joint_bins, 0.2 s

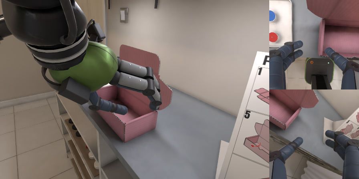R joints 5 -24 137 26 -96 37, 427 -199 173, 75 -5 -66, 44 -71 55, 50, tips 0 -34 145, 12 33 147, -12 33 146. L joints -2 -6 116 40 -91 91, 488 137 116, 33 -1 -94, -3 -100 0, 50, tips 0 34 146, 12 -33 146, -12 -33 147. Torso joints 747. Base. Camera 277 -385 313, 56 71 -42, 80 -60 5

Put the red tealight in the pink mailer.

127 128 128 128 128 129 101 128 128 128 128 128 128 128 128 128 142 131 121 131 123 128 99 128 128 128 128 128 128 128 128 128 128 128 128 128
